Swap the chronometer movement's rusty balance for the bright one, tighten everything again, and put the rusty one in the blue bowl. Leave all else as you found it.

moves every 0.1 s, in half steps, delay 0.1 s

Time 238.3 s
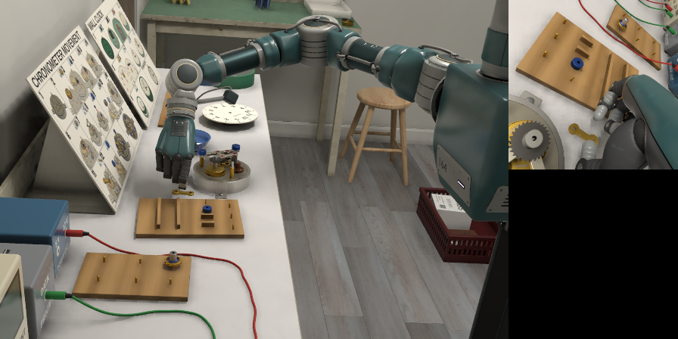C525 R474651548500600500498500400014t517526607i518566608m506544574r490540566l479539560e543584604

Rt500499500i500499500m501500500r500500501l499500500
R501506498500502500500t500502500i500498500m500500499r500500499l500500499
R498520496t500500501i499502501m500500502r500500501l500500501
R498530496500504500500t500502500i500499500m499500500l501500500
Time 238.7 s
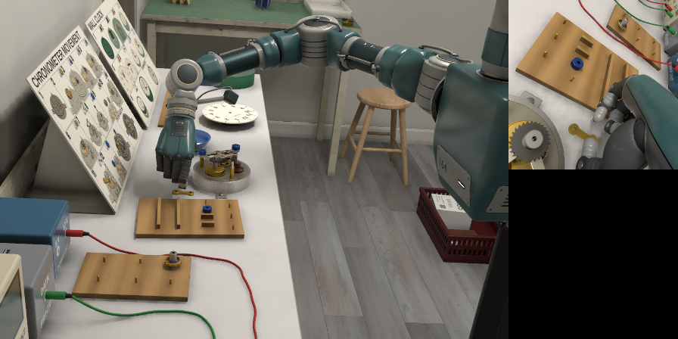C525 R473651548500600500498500400011t517527606i518563607m507543573r490540565l478539559e543584604

R498528496i500501501m500500501l500500501
R500522497500502500500m500500501
R500514497
R503514497
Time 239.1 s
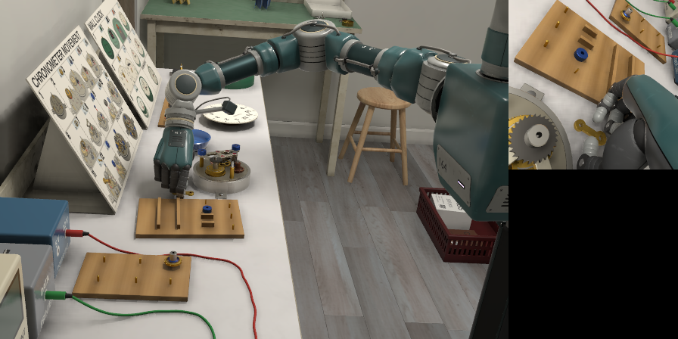C525 R473656548500600500496500400009t517529606i518563607m506543574r490540566l479539559e542587603

Ri499502501
Rt501502501i500499501
Rt500504501i500496501
Rt500504500
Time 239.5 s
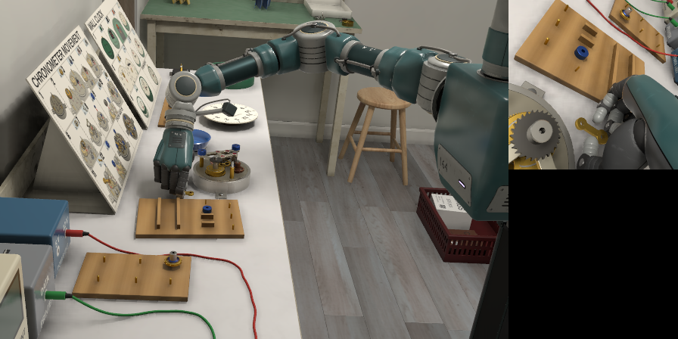C525 R473657548500600499496499400008t517530606i518562607m506543574r490540566l478539560e541587603

Rt500504500i500496500
Rt500503500i500496501
R503506500503500500500t500503500i500496501
Ri500496501
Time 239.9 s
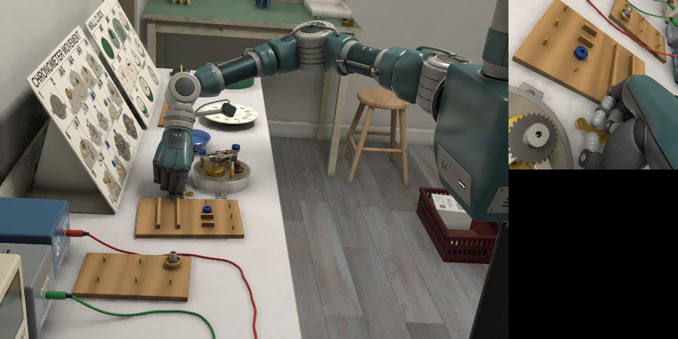C525 R472657548500600499496499400000t517535606i519557607m506543574r490540566l478539560e541587603

Rt500498500i500500501
Rt500501499i500499499m500500499r500500499l501500499
Rt501503498i501497498m500500497r500500497l501500497
hold
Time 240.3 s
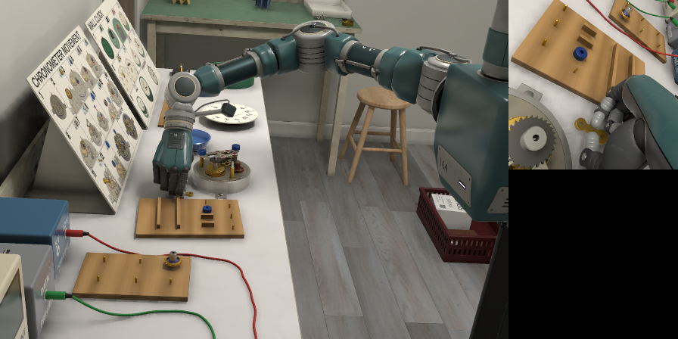C525 R472657547500600500496500400000t517535606i519555607m506543574r490540566l479539559e541587602

Rm500500497r500500497l501500497
Rt500502499m500500497r500500497
Rm500500497r500500497l500500498
Rm500500497r500500497l500500498
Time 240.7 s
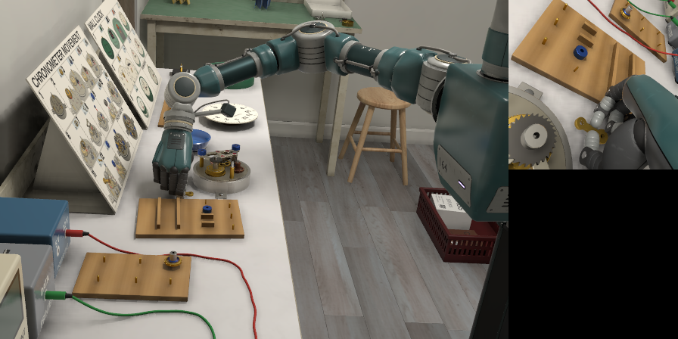C525 R472657548500600500496500400000t518536606i519555606m506543570r490540562l479539556e541587602

hold
R504500501i500497500m500500497r500501498l500501499
R504494501
R504486501
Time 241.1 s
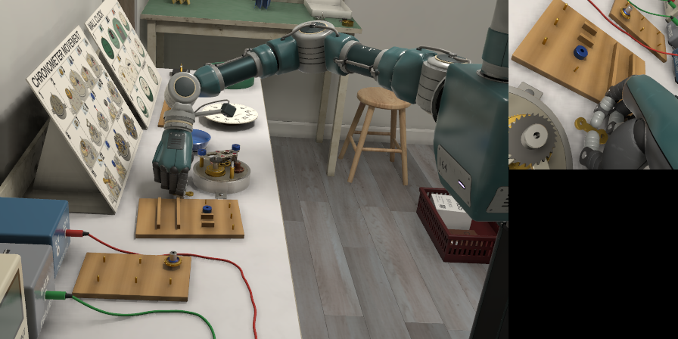C525 R472657548500600500496500400000t518536606i519555607m506543567r491540559l479539554e541587602

R504480498t500503499i500496499m500501499r499501499l500501499
R503478497500504500500
R503480497500508500500
R501478498500516500500
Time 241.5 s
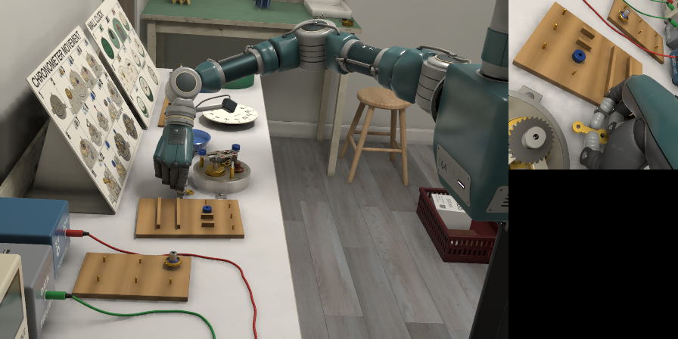C525 R473654548500600500495500400000t518535606i519554608m506544565r490541558l478541553e542586603

R503472497500524500500e516482512
R507470492502530501500t500504499i501496498r500501500
R511470481502536501500
R515478473500540500500
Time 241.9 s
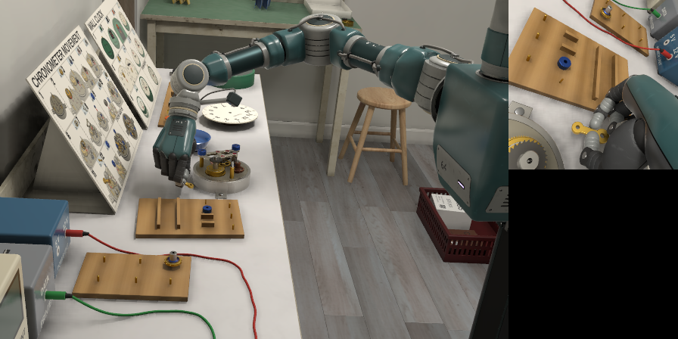C525 R473649547500600500480500402000t517535606i519554608m506544565r490542557l478541552e545583606

R515486471499540502500
R516492469500540500500
R518496468500540500500
R519496463500542500500e504480501
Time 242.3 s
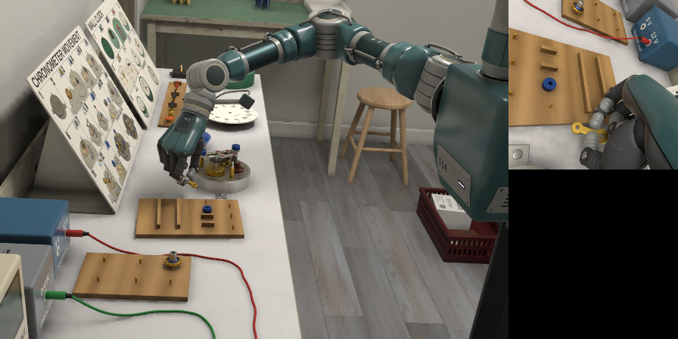C525 R475646542500600500454500411000t517536607i519554608m506544565r490542558l478541552e549580609

R520498462500542503500e503478500
R521496457500540503500e495476493
R523498459500540500500e492486493
R523498459500542500500e485490487
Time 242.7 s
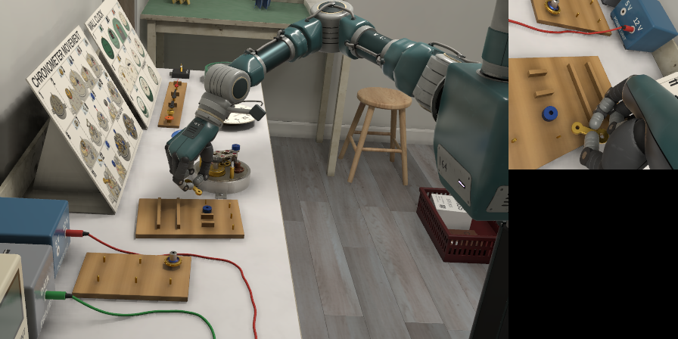C525 R479646535499600500431500428000t517535607i519554608m506544565r490542558l478541552e550576609

R521500460500542500500
R520498459500542500500
R518496460500542500500
R519498463500542500500
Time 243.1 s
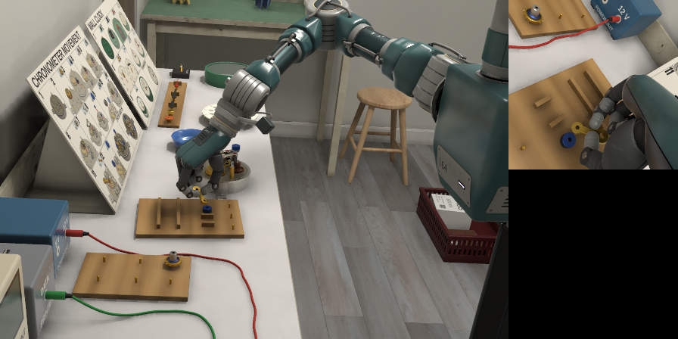C525 R483646527500600500413500451000t517535607i519554608m506544565r490542558l478541552e546574606

R518500468500540500500
R516500469500536500500
R516500469500530500500
R514504472500522500500
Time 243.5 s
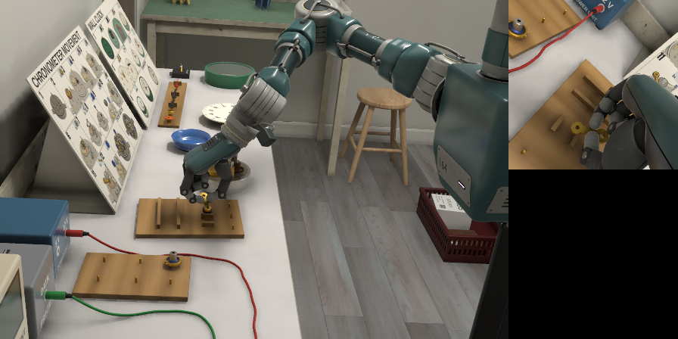C525 R486646520500600500403500476000t517535607i519554608m506544565r490542558l478541552e539574600

R509512484500514500500e482500481
R507514492
R504508498500502500500
hold
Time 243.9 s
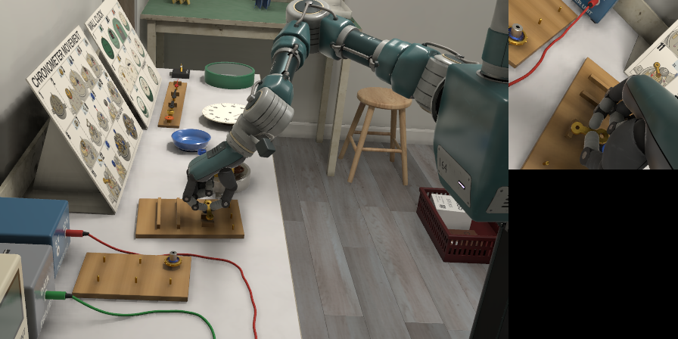C525 R487648517500600500401500487000t517535607i519554608m506544565r490542558l478541552e535574596

R501500498t501504498i501495497
hold
hold
hold
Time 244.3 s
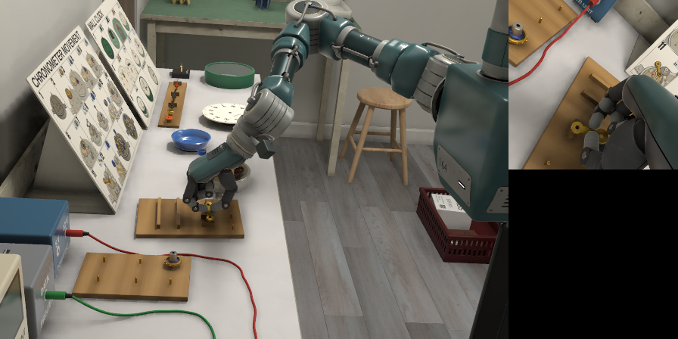C525 R487648517500600500401500488000t518535607i519554608m506544565r490542558l478541552e535575595

R501500498495504496500
R500504500492510491500
R499506502486514485500
R499508502482516481500
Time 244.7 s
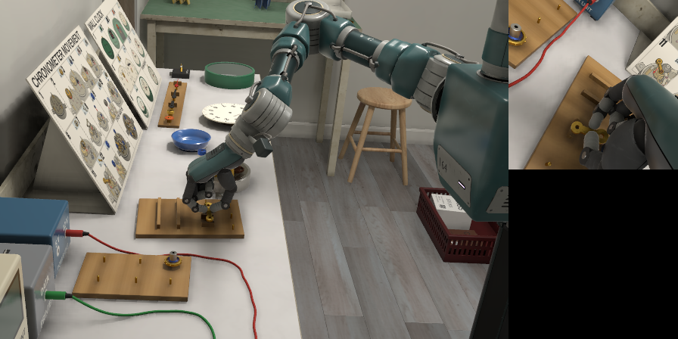C525 R487649517503600497400503491000t518535607i519554608m506544565r490542558l478541552e535575596

R499508502482514481500
R499508502486512485500
R500506500492508491500
R501506498495504496500
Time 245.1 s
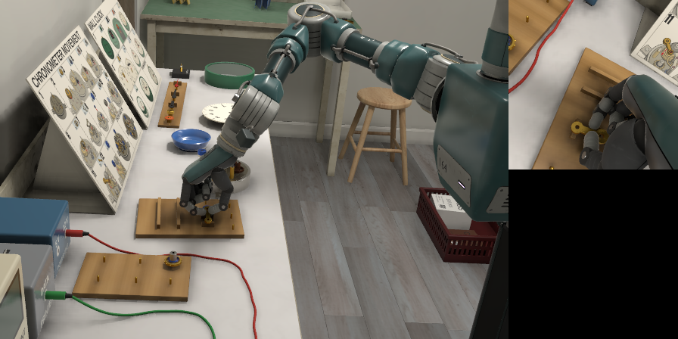C525 R487651517514598485401514499000t518535607i519554608m506544565r490542558l478541552e536577597

R501508498498502499500
R503508500t500503499i500497498
Rt500501499i500499499
Rt500499500i500501500
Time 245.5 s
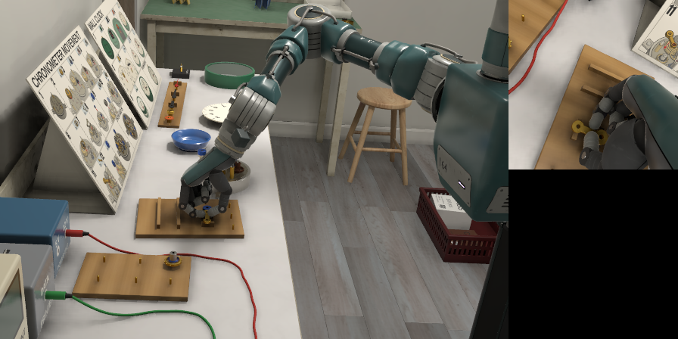C525 R487652517516597482401516501000t518535607i519553608m506544565r490542558l478541552e536578598

Ri500502500
Rt500498500i500502500
Rt500497500i500503500
Rt500494500i499507500m500500502r500500501l500500501
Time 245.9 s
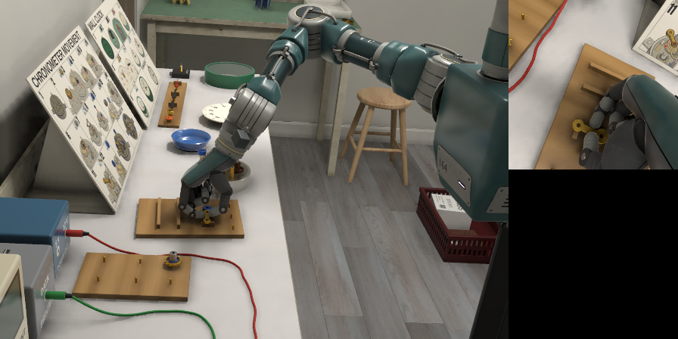C525 R487652517516597482401517501001t518534606i519555608m506544565r490542558l478541552e536578598

Rt500493500i499510500m500499505r500500503l500500503
Rt500496500i499508500m500499507r500500504l500499503
Rt500499500i499504500m500500506r500500504l500500503
Rm500500504r500500502l500500502
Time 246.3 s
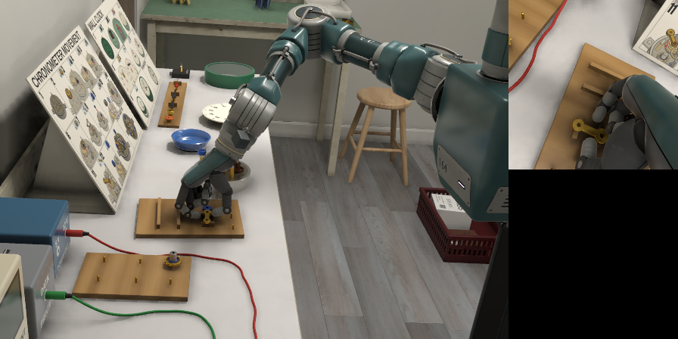C525 R487652517516597483401517501012t518527606i518565608m506543570r490542560l478541555e536578598

Rr500500502
Rm500500501r500500502l500500502
Rm500500501
Rr500499501
Rr500499501l501499501
R501488498
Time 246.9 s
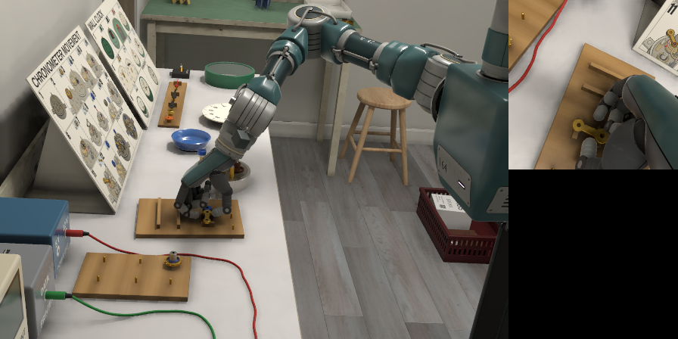C525 R487652517516597483401516501013t518527606i518566608m506543574r490541565l478541558e536578598

R501466498r500499501e506480502
R501450498
R503448497
R503462497
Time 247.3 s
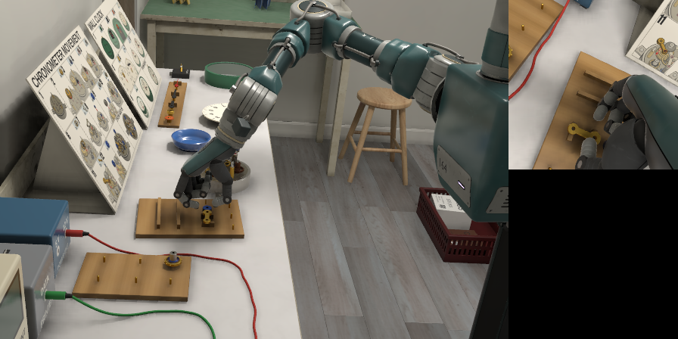C525 R487646517516597483401516501013t518527606i518566608m506543574r490540566l479540559e537575598

R501480498
R503494500
hold
hold
hold
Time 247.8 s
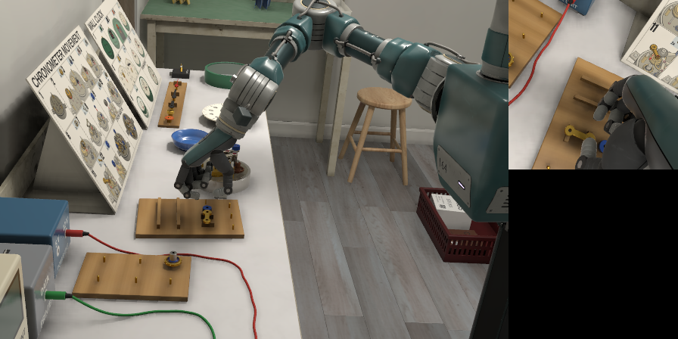C525 R487642517516597483401516501013t518527606i518566608m506543574r490540566l479540559e538573599

Rt500498504i499504506
Rt500488514i497516515
Rt499474517i497530516
Rt500469512i499532508
Rt499475503
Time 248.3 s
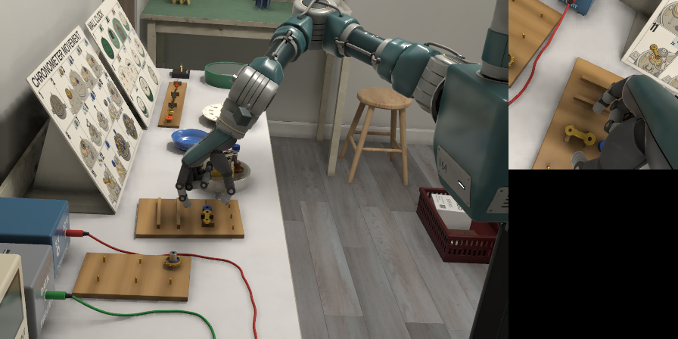C525 R487642517516597483401516501045t517508623i514592625m506543574r490540566l479540559e538573599

Rt498487499i501508499
Rt498494498
hold
Rt499502500i500499500
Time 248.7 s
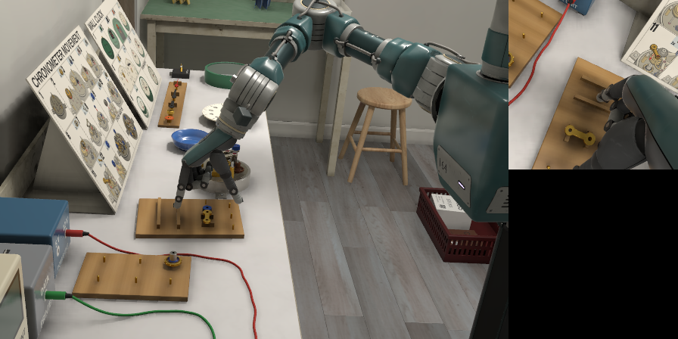C525 R487642517516597483401516501071t516488623i515604624m506543574r490540566l479540559e538573599

R502498494509500502500t500502501
R502498491517498504500t500504502i500498501
R503498487524498505500t500506502i500498501
R502500489526498507500t500503501i499500500
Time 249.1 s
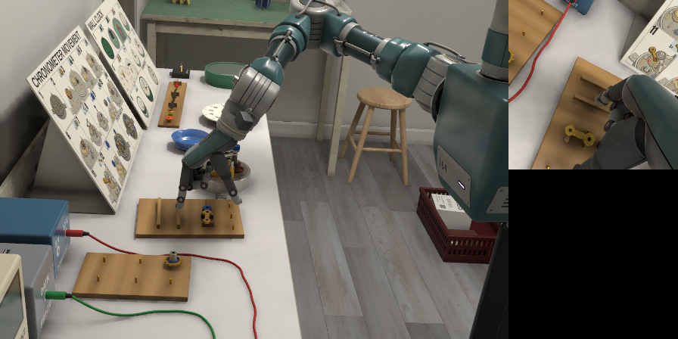C525 R487642516515598490401515502065t515492624i515600626m506543574r490540566l479540559e536572596

R503498487528498508500t500502500i500499500
R505498488528498508500t500507501i500493501m500500498r500500498l500500499
R505498488529498506500t499502499i500498499m499500500r500500501l500499500e469476450
R504500490529498506500t500502499i500498499m500500501r500500501
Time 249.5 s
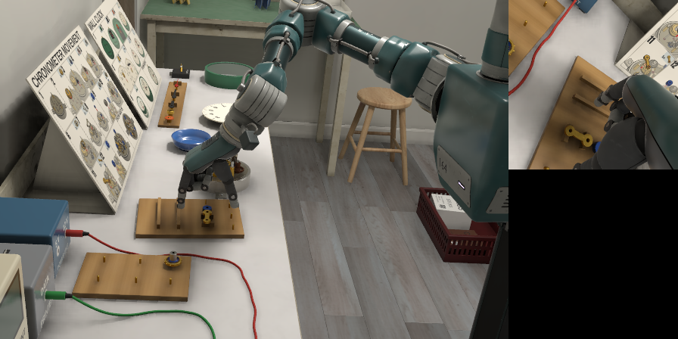C525 R487642515510599509401510503056t515498625i515595626m506543573r490540565l478540559e530568588

R502500489529498506500t500501499i500499499m500500501
R503502487526498507500t500504500i500495500
R503500487526498507500t500505500i500495500
R505500488529498506500t500503500
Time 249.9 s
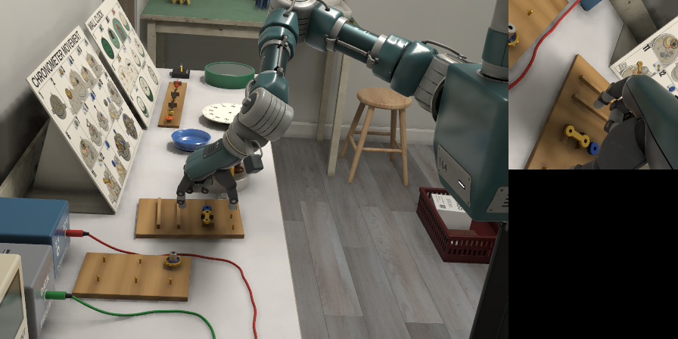C525 R487642514505596528400505503052t515501624i515591625m506543574r490540566l478539559e524565577

R505500488529498506500t500510500i500491500m500500498r500500498l501501499
R503502487528498508500t500504500i500495500m500501500r500500501l501500500e480488438
R505502488528498508500t500504500i500496500m500500501r500500501
R503500487528498508500t500502500i500496500m500500501r500500501
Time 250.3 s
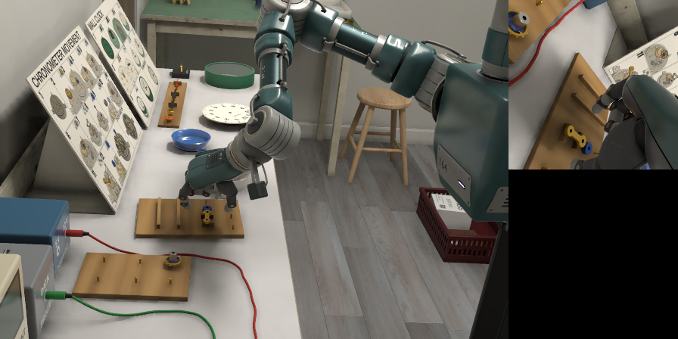C525 R487642512501589546400500502041t515508625i515584625m506544574r490540566l479539559e520563565

R505502488529498506500t500510500i501490500m500500498r500500498l500501499
R504504490529498506500t500503500i500496500m500500499r500500499l500500501
R504504490527498505500t500503500i500498500m500500501l500500501
R504504490526498507500t500503500i500498500r500500501
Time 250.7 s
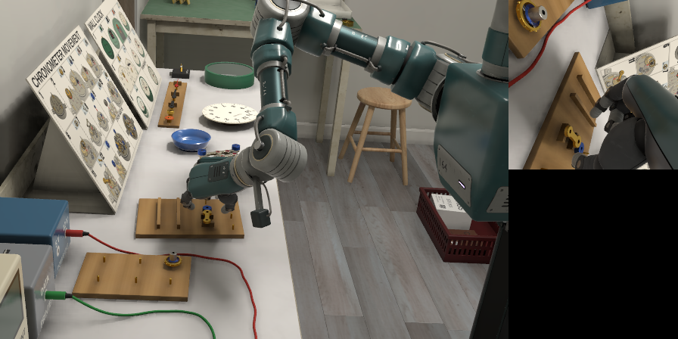C525 R487642511496578563400495500032t515514625i515577625m506544573r490540565l479539559e517562553

R504504490528498508500i500497500m500500501
R505504491526498507500t500504500i500496500
R504502493522498506500t500505500
R504504495516500503500t500504499i500496499m500500499l500500499
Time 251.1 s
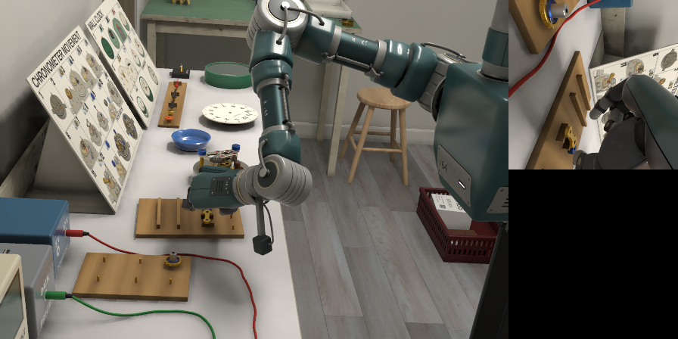C525 R488643510492565576400491498026t515518625i515574625m506544574r490540566l479539560e515564542

R501506498t500501500i500498500m500500499l500500499e500504479
R501510498t500504500i500496500m500500501l501500500
R503510500m500500501l500500501
R503512503t500505500i500496500
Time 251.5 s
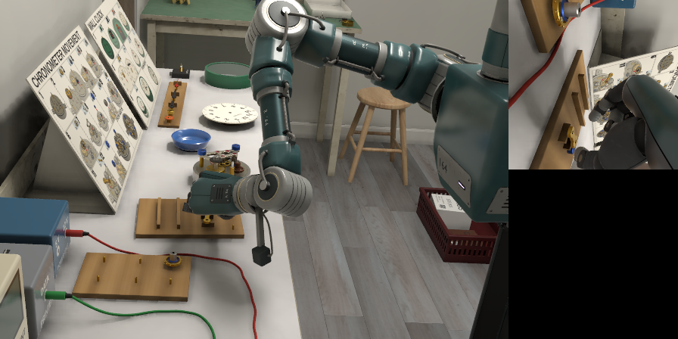C525 R488644510492561579401490497020t515522624i516570625m506543574r490540566l479539559e515565537

R502512501t500504500i500496500
R502512501t500504500i500496500
R503508500t500504500i500496500
Rt500504499i500496499m500500499r500500499l501500499
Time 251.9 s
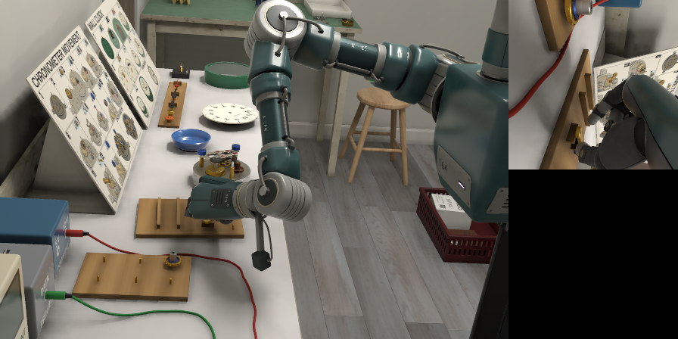C525 R488647511492561579401490497013t516527624i516566625m506543574r490540566l478539560e514567537

Rt500511497i501489497m500500497r500500497l501500497
Rt500501500i500499500m500501500r499500500l501500500
Rt500506499i500495499m500500499r500500499l500500499
R500502503t500496502i499505502m500500502r500500502l500500501
